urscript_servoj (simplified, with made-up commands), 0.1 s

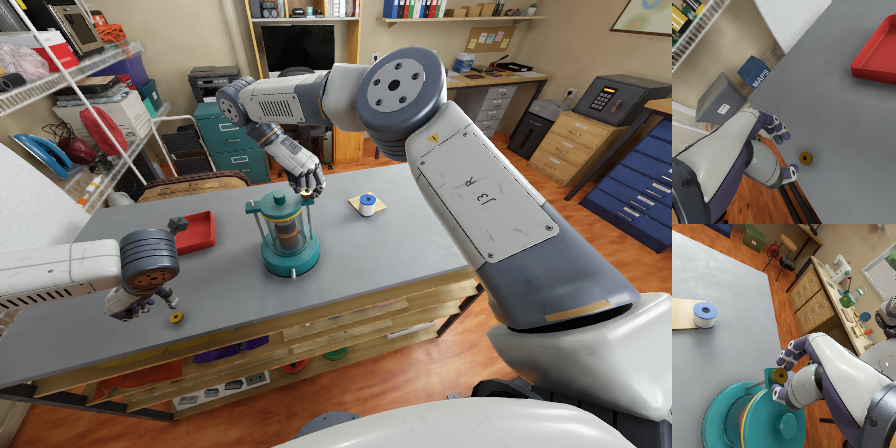R joints 112 -6 -126 48 123 -116 165, 583 -66 232, 0 0 -100, -56 -83 0, 29, tips 15 25 124, 24 69 125, 6 69 125, -10 40 66, -21 39 60. L joints 104 51 -121 124 66 -100 148, 448 301 87, 0 0 -100, -26 -97 0, 40, tips 15 -19 124, 23 -74 125, 6 -75 125, -10 -40 66, -21 -39 60. Torso joints 675. Base. Camera 129 -21 568, 68 -18 -71, -26 -97 0
right: servoj([1.9584, -0.0979, -2.1958, 0.8463, 2.1521, -2.0207, 2.8846])
right: rq_move(178)
right: set_thumb([0.015, 0.025, 0.124])
right: set_index([0.024, 0.069, 0.125])
right: set_middle([0.006, 0.069, 0.125])
right: set_ring([-0.010, 0.040, 0.066])
right: set_little([-0.021, 0.039, 0.060])
left: servoj([1.8134, 0.8968, -2.1083, 2.1667, 1.1548, -1.7467, 2.5873])
left: rq_move(148)
left: set_thumb([0.015, -0.019, 0.124])
left: set_index([0.023, -0.074, 0.125])
left: set_middle([0.006, -0.075, 0.125])
left: set_ring([-0.010, -0.040, 0.066])
left: set_little([-0.021, -0.039, 0.060])
set_torso([0.675])
set_base([0.000, 0.000, 0.0000])

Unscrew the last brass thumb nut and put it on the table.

right: servoj([1.9572, -0.0945, -2.1957, 0.8553, 2.1465, -2.0145, 2.8805])
right: rq_move(192)
right: set_thumb([0.015, 0.028, 0.124])
right: set_index([0.024, 0.065, 0.125])
right: set_middle([0.006, 0.064, 0.125])
right: set_little([-0.021, 0.040, 0.059])
left: rq_move(147)
left: set_thumb([0.015, -0.018, 0.124])
